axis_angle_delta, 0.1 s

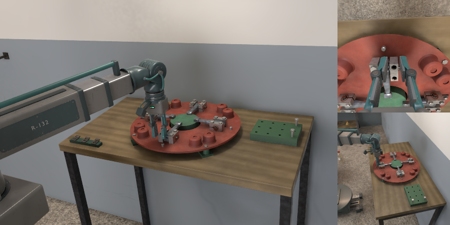R 593 -224 891, 0 0 -100, 0 100 0, 24. Camera -374 -805 1468, 80 44 -41, 45 -89 -9

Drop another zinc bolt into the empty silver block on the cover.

position: 0.5 -1.1 2.0; gripper: 2.2
